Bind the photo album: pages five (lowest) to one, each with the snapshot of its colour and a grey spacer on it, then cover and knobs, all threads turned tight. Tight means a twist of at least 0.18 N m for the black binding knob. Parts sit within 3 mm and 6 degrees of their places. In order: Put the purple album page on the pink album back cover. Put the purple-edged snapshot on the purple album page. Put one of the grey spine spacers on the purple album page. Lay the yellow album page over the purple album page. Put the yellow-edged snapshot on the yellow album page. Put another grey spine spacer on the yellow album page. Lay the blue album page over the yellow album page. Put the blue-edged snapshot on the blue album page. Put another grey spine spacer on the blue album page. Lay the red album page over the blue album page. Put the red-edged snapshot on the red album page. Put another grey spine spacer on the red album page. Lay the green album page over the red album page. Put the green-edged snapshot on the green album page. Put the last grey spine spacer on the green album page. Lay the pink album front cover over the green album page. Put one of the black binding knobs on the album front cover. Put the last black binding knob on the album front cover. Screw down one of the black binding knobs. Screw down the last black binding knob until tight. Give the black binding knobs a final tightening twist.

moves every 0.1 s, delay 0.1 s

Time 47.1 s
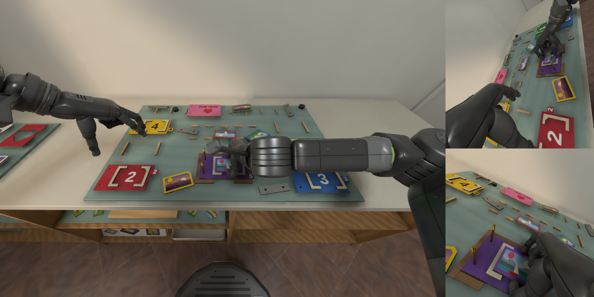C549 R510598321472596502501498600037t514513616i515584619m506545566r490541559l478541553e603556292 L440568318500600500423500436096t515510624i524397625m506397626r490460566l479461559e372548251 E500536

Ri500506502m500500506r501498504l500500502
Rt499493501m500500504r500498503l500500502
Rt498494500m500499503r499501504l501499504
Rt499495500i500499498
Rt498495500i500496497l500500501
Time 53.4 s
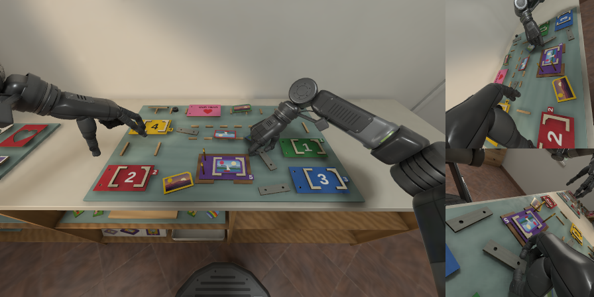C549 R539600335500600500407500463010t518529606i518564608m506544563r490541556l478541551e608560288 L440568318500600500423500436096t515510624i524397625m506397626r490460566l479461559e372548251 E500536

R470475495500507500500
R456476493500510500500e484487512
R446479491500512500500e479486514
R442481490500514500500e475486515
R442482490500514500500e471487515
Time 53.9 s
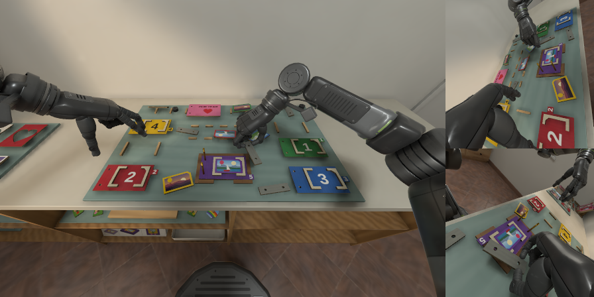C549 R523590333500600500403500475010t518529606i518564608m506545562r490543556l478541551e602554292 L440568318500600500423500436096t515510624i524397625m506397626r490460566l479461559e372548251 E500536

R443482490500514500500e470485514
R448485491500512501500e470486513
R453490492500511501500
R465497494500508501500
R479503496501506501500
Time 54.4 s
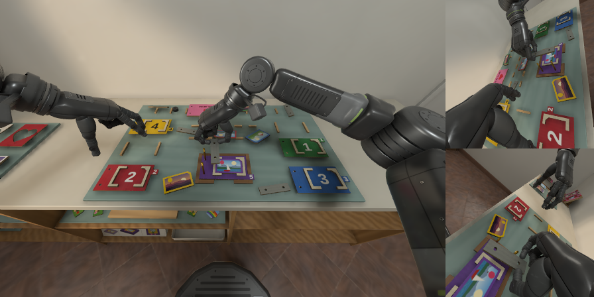C549 R497583329500600499400500496010t518529606i518564608m506545562r490543556l478541551e589548299 L440568318500600500423500436096t515510624i524397625m506397626r490460566l479461559e372548251 E500536

R491505497
R498503498
R500500499500500500500
hold
hold
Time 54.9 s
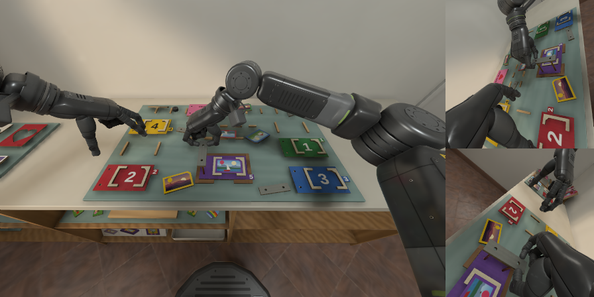C549 R491584328500600500400500502010t518529606i518564608m506545562r490543556l478541551e585548300 L440568318500600500423500436096t515510624i524397625m506397626r490460566l479461559e372548251 E500536

R501500500499501500500
R501502500498501500500
R501504500497501500500
R501504500498501500500
R501503499
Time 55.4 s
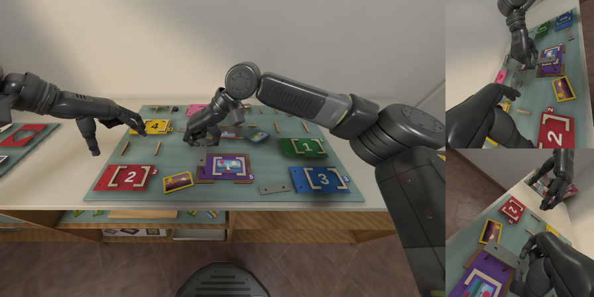C549 R491585328500600497400500503010t518529606i518564608m506545562r490543556l478541551e585548300 L440568318500600500423500436096t515510624i524397625m506397626r490460566l479461559e372548251 E500536

R501502499
R501502499
R501502499
R501503499
R501504499
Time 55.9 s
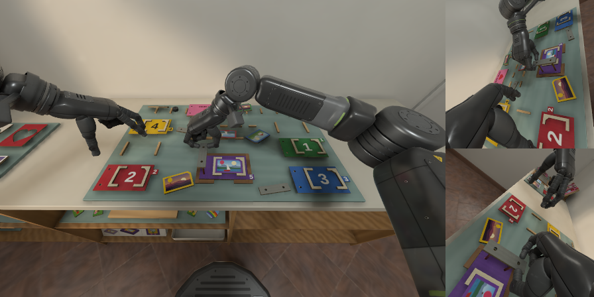C549 R491587328500600497400500503010t518529606i518564608m506545562r490543556l478541551e585550300 L440568318500600500423500436096t515510624i524397625m506397626r490460566l479461559e372548251 E500536

hold
hold
R501499499
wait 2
R501505499
R501511499
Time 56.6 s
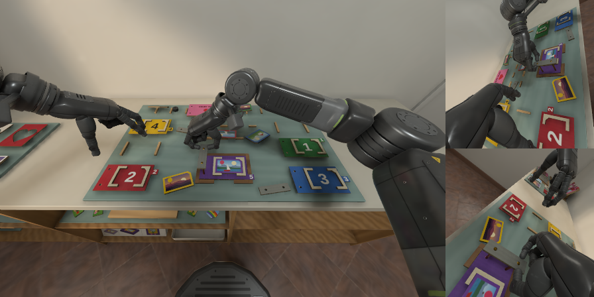C549 R491588329500600497400500503010t518529606i518564608m506545562r490543556l478541551e585550300 L440568318500600500423500436096t515510624i524397625m506397626r490460566l479461559e373548251 E500536

R501517499
R501519499e500508499
R501519499e500508499
R501517499e500508499
R501513499e500508500
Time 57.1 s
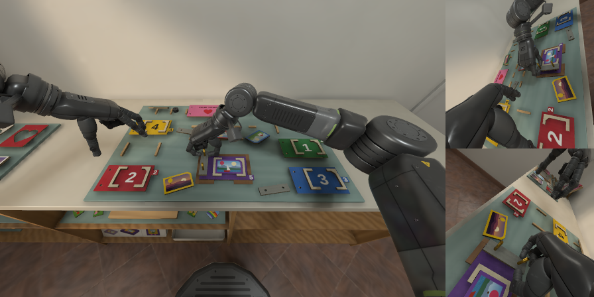C549 R491598329500600497400500503010t518529606i518564608m506545562r490543556l478541551e585555300 L440568319500600500423500436096t515510624i524397625m506397626r490460566l479461559e372548251 E500536

R501508500t501503499i500495498
R501504499t500501500i500498500
Rt500499500i500501500
R501499499i500502500
Rt500498500i500503500
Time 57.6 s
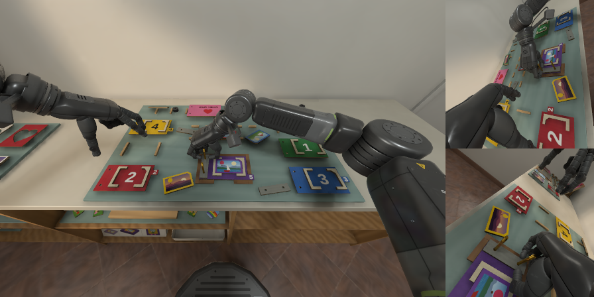C549 R491601329500600497400500503011t518529607i518565608m506545562r490543556l478541551e585556300 L440568318500600500423500436096t515510624i524397625m506397626r490460566l479461559e372548251 E500536

Rt500496500i500504500m500499502r500499501l500499501
Rt499495501i499504500m500499504r500499502
Rl500500501
Rt499497500r500499502l501500502
Ri500501500m500500501
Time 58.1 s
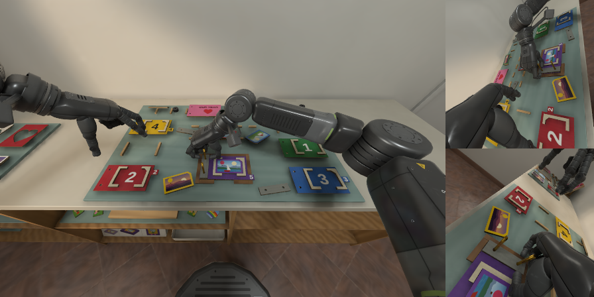C549 R491600329500600497400500503017t517524607i517570608m506544566r490542557l478541552e585556300 L440568318500600500423500436096t515510624i524397625m506397626r490460566l479461559e373548251 E500536

Rr500500502
Rr500500501
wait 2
R501494499 L500499504500498500500t500501500i500499500m500499500
R501486499 L499499510500495500500
R501475499m500500501r500500501l500499501 L498500520500490500500
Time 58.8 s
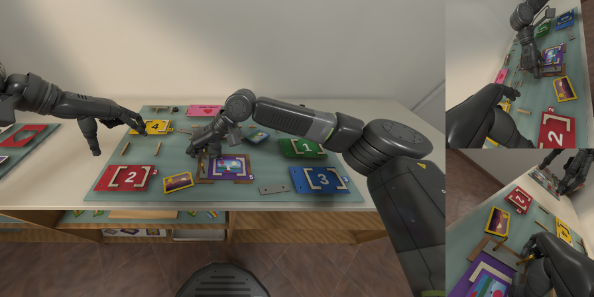C549 R491599329500600497400500503019t517523606i517570608m506544567r491541559l479541553e585555300 L439568320500600500425500434096t515511623i524396625m506396626r490460566l479461559e373548252 E500536

R502467499t500501500m500500504r500500502l500500502 L498502527500486500500
R507460498500501500500m500500505l500500503 L497504535500483500500e507497517
R515457497500504500500m500500505r499500502l500500503e511477496 L496507539501481500500
R532462495500508500500r499500502e528478489 L495510543501479501500
R547471493500511500500m500500502r500500502l500500502e542484482 L495513543501478501500
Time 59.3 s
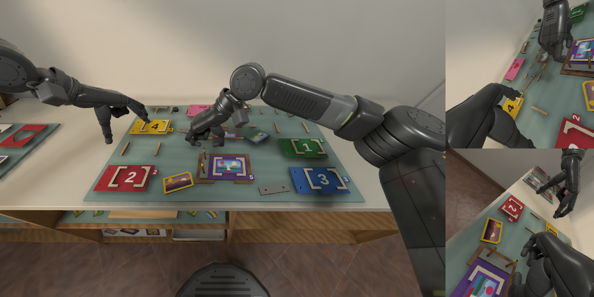C549 R496581328500600497400500508019t517524606i517570608m506544573r490541562l478540557e590546298 L437571337500600500446500416096t515511623i524397625m506396626r490460566l479461559e377547260 E500536

R557478492500513500500r500500502e549489476 L495516544500478501500
R557480491500513500500m500500501r500500502e549492472 L496519544501478500500
R557480491501513500500l501499501e546493469 L495522544501478500500
R557483491501513500500r500499501e543496467 L494525542501479500500
R558485491501513500500r500499501e542497463 L495524539501481500500
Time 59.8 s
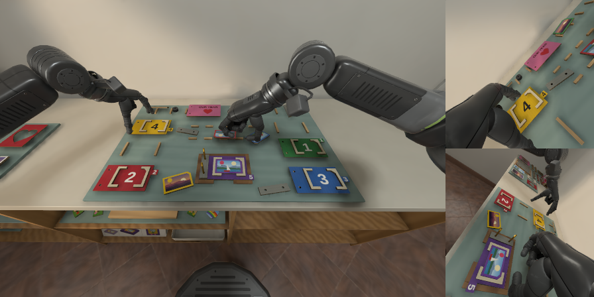C549 R523572324499600499404500529018t517524606i517570608m506544574r490541565l479539559e613542284 L434581358500600500479500402096t515511623i524397625m506396626r490460566l479461559e384549272 E500536

R560487491500514500500 L496523534501483501500
R560490491500514499500 L498518525501487501500
R560492491500514499500 L498513517501491500500
R559495491500514499500 L499506508501495500500
R559497491500514500500 L499502503
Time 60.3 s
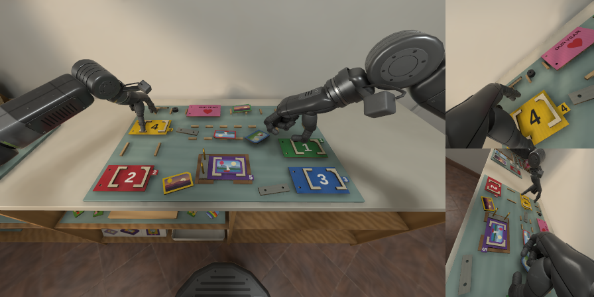C549 R551568320499600499414500551018t517524606i517570608m506544574r490540566l479539559e631544263 L433590370500600500499500400096t515511623i524397625m506396626r490460566l479461559e390552279 E500536

R553499492500512499500
R545500493501511499500
R533501495500508499500
R523502497500505499500
R512500498
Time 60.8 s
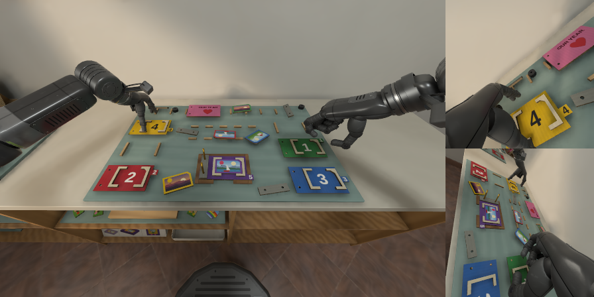C549 R571568318500600500423500564018t517524606i517570608m506544574r490540566l479539559e638547248 L433590370500600500499500400096t515511623i524397625m506396626r490460566l479461559e390552280 E500536

R504499499500501500500
hold
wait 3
R499499499
R498499499
hold
